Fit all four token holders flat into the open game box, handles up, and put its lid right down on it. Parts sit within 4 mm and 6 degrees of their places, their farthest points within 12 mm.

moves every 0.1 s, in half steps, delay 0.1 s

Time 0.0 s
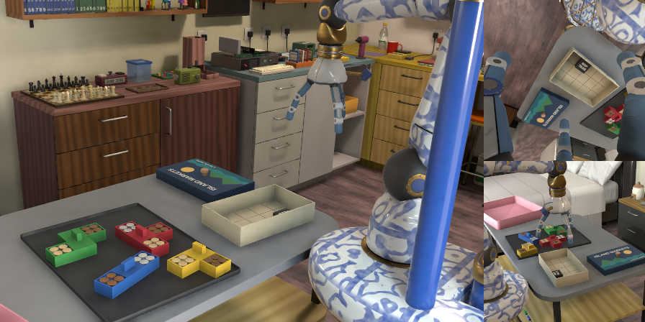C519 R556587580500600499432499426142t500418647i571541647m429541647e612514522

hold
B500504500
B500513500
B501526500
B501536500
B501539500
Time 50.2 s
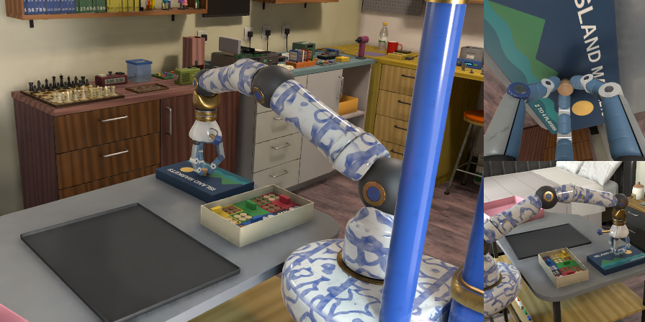C519 R483639625500600500401500510016t500485647i515509647m486508646e523562555

R507440497500494500500i481487488
R515422491500486500500
R540428478500462500500t500517491i478486486m520489487
R563446464500438500500t500519489i476485483m522488485
R578468454498424499500t500521488i474483481m525486483e543408449
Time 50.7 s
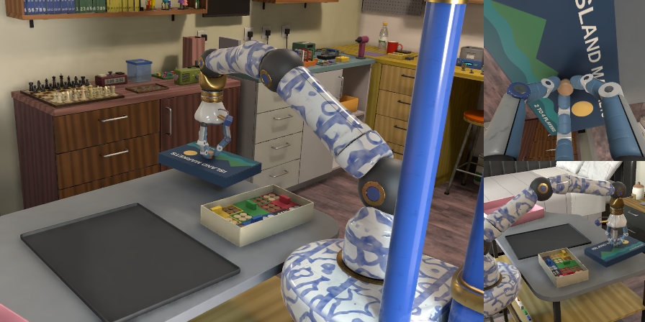C519 R489624622500600500400500490016t500485647i515509647m486508646e527553551

R584486451499420497500
R584496451499418497500
R584498451499416497500
R584498451498416499500
R582500452498420499500
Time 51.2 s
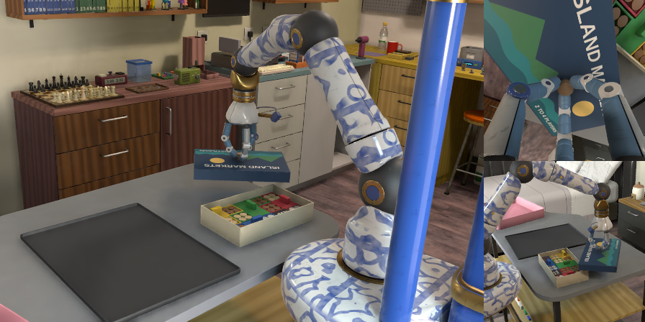C519 R511622608500600500434500425015t500486646i515509647m486508646e541531540

R571500457501430498500
R557502465501442498500
R540506478498460499500
R525510487498476499500
R509508494
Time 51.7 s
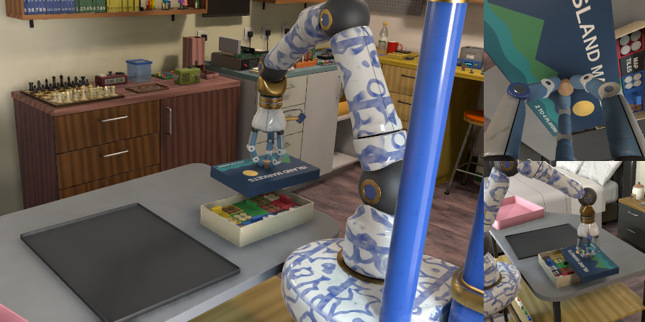C519 R526623599500600500480500402015t500486646i515508647m487508646e554522533

hold
R500498500498500499500
hold
R500498500500500500500
hold
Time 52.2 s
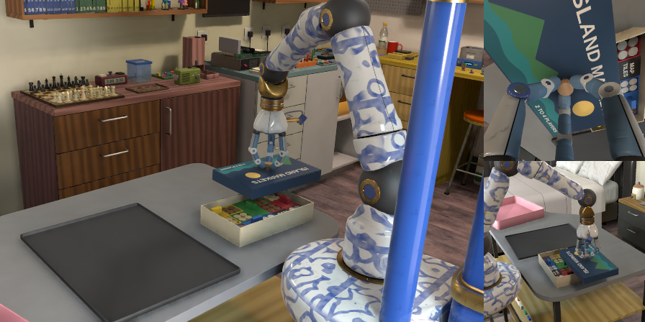C519 R527624598500600500483500402015t500486646i515508647m487508646e554522533

hold
R500500493
R496500483
R493498465498500499500
R488498450
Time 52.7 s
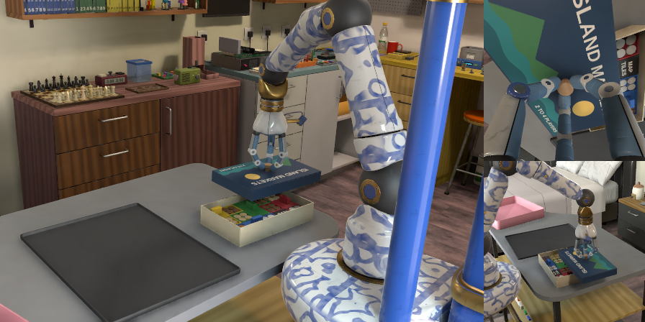C519 R526624596500600500483500402015t500486646i515508647m487508646e554521532

R484500431497500498500
R483500421495500497500
R481500420495500497500
R483500426497500498500
R486502439497500498500
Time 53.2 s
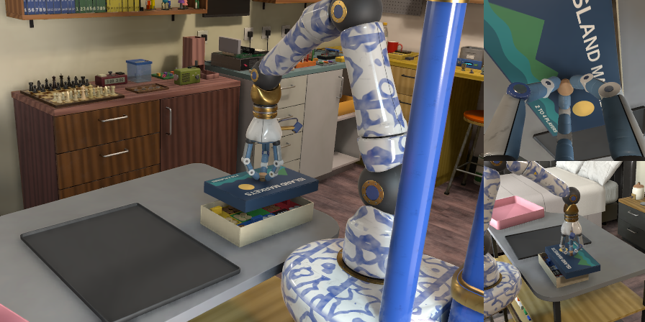C519 R522624579502600497483498402015t500486646i515508647m487508646e557517523

R491506454497502498500
R494512472
R497514486
R497510489
R500506488502500501500
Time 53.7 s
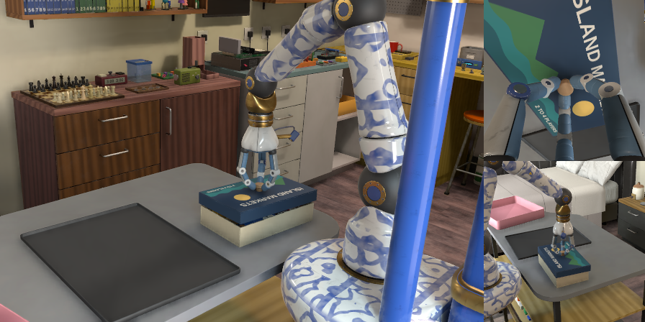C519 R520627568504600496482496402015t500486646i515508647m487508646e558516519

R501508491506500501500
R501514494509500501500
R499524497
R500528500
R501526503
